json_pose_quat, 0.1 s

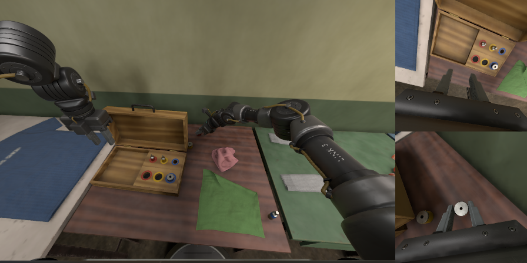R 721 -10 52, 32 55 -77, 86 -50 0, 33. L 437 330 282, 0 0 -100, 0 -100 0, 40. Base. Head 0 45. Camera 133 0 634, 71 0 -71, 0 -100 0
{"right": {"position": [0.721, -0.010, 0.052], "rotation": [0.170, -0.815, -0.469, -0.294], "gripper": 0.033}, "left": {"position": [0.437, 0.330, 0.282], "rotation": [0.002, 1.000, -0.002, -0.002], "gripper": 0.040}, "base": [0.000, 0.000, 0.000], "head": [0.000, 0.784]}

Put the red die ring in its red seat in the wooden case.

{"right": {"position": [0.719, -0.013, 0.097], "rotation": [0.170, -0.815, -0.470, -0.295], "gripper": 0.028}, "left": {"position": [0.436, 0.330, 0.283]}, "head": [0.002, 0.785]}
